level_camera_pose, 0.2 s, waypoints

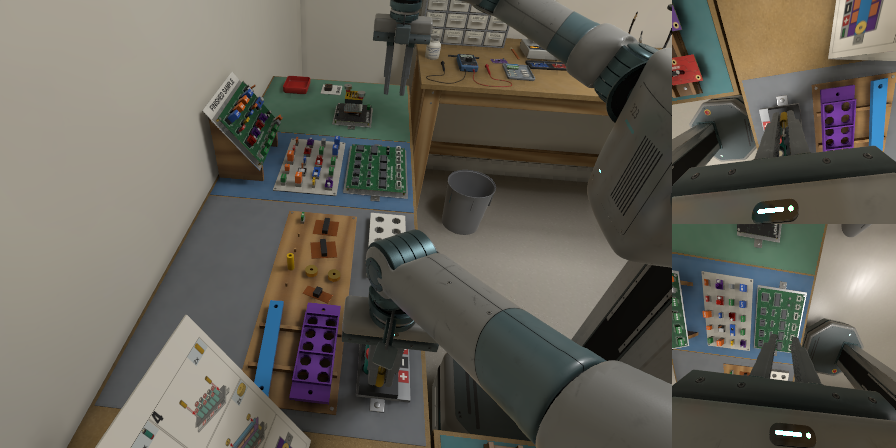R 159 434 999, -1 100 0, 99 1 -11, 28. L 88 614 330, 0 100 0, -99 0 11, 14. Base. Camera 669, 2 67 75, 100 -3 0
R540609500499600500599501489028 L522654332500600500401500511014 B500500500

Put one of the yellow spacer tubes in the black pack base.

R540609500499600499599501489028 L522656332500600500401500511000
